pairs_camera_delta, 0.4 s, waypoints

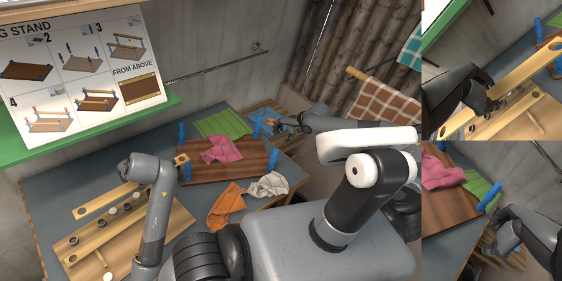R 322 -21 1250, -7 70 71, -63 -59 51, 46, tips 17 16 123, 26 78 124, 6 78 124, -15 78 121. L -235 133 892, -7 70 71, 59 61 -53, 30, tips 17 -23 123, 26 -70 124, 6 -70 124, -15 -69 122. Base. Camera 1730, 7 -70 -71

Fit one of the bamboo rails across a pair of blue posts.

R: grip=-1 thumb thumb_x=+0 thumb_y=+0 thumb_z=+0 index index_x=+0 index_y=+1 index_z=+0 middle middle_x=+0 middle_y=+0 middle_z=+0 ring ring_x=+0 ring_y=+0 ring_z=+0 | L: position x=+107 y=-72 z=+77 rotation rx=-0.5 ry=+6.1 rz=+5.7 grip=-14 thumb thumb_x=+3 thumb_y=-29 thumb_z=-10 index index_x=-1 index_y=+17 index_z=-5 middle middle_x=+0 middle_y=+8 middle_z=-2 ring ring_x=+0 ring_y=+5 ring_z=-1
